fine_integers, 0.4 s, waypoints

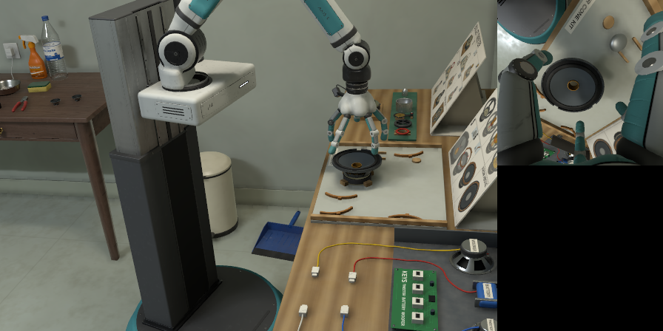R 510 164 123, 0 0 -100, 100 6 0, 136, tips 0 -76 147, 113 -37 129, 45 62 147, -45 61 147, -113 -37 129. Base. Camera 1082 -1312 863, -48 75 -45, 86 50 -9
50984,16355,12313,-21509,-22841,-10,13623,0,-7615,14709,11260,-3694,12878,4486,6163,14701,-4468,6143,14713,-11330,-3674,12875,0,0,0

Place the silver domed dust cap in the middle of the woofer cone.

50274,21199,12330,-14965,-27594,59,10889,0,-6635,14713,11266,-3704,12867,3521,4755,14698,-3497,4740,14710,-11309,-3658,12909,-8,-4,0
